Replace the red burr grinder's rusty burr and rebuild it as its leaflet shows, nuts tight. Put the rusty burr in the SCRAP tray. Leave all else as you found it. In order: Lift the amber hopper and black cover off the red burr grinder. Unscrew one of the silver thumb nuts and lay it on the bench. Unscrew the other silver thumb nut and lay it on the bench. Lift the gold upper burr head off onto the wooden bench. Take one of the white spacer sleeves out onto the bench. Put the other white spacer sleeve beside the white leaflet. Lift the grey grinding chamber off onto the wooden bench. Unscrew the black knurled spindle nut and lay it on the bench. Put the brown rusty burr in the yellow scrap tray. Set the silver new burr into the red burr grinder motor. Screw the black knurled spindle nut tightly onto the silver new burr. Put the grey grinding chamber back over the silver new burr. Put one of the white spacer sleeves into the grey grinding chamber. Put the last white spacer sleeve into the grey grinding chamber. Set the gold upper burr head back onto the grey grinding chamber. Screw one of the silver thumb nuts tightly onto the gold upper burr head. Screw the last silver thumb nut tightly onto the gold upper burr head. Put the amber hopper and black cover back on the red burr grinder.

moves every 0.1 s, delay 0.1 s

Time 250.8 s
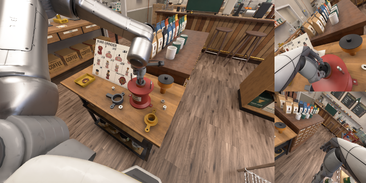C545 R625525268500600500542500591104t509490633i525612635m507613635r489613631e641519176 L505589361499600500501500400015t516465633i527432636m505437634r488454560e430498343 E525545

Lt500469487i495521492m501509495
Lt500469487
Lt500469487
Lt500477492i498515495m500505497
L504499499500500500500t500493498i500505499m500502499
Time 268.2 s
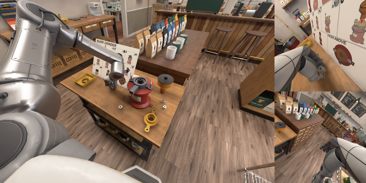C545 R625524268500600500542500591104t509490633i525612635m507613635r489613631e640519176 L454630389500600500577500437014t516465635i526435636m507435636r489457571e416520348 E525545

Lt500494498i499503499m499504498
Lt501487496i499505498m499505497r500500497
L499498499t501487496
L499491499500499500500t501487496i499506498m500506497r500500497
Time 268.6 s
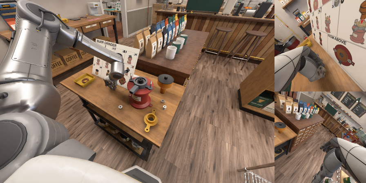C545 R625524268500600500542500591104t509490633i525612635m507613635r489613631e640519176 L454630389500600500577500437011t516464634i526436635m506437635r489457569e416520348 E525545

L499480499500497500500t501488496r500500497
L500463499500492500500t501488496r500500497
L500448499500487500500t501487496i499507498m500507497r500500497
L500439499499484500500t501486495i498508497m500508497r500499497e497474488
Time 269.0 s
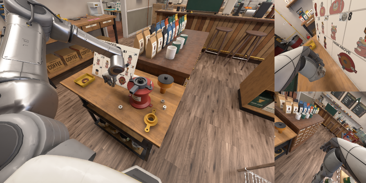C545 R625524268500600500542500591104t509490633i525612635m507613635r489613631e640519176 L454615389500600500584500446010t516463634i526437635m507437635r489457565e413513344 E525545

L501437499499482500500t501484495r500499497
L505436498499478501500t501484495i498508497r500499497
L510437495499473501500t501484495r500499498
L521442490499466501500t501484495
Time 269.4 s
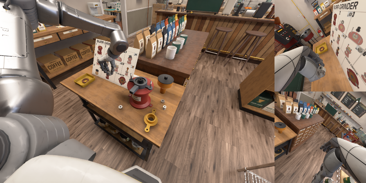C545 R625524268500600500542500591104t509490633i525612635m507613635r489613631e640519176 L456590388500600500596500471010t516463634i526437635m507437635r489455562e413505341 E525545

L531450485499459501500t501484495r500498499e539486508
L544465480499453501500t501484495m499509496e548493513
L553482475499450501500t500484495e548503516
L554494474499452501500t500484494e542510516
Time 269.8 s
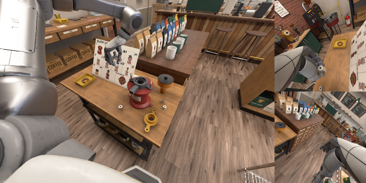C545 R625524268500600500542500591104t509490633i525612635m507613635r489613631e640519176 L474571379499600500590501543010t516463634i526437635m506437635r489453560e431500344 E525545

L548500476499456501500t500484495e532512513
L535503482499467500500t500484495
L521505489499478499500t500484495
L509510494499488499500t500484495m500508497
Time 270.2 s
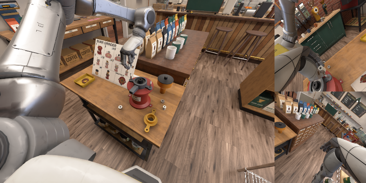C545 R625525268500600500542500591104t509490633i525612635m507613635r489613631e640519176 L490572372498600499558502581010t516463634i526437635m506437635r489453560e440503348 E525545

L502513497499495499500t500484494
L499509499t500484494
Lt500484495m500508496
Lt500484495i498509497
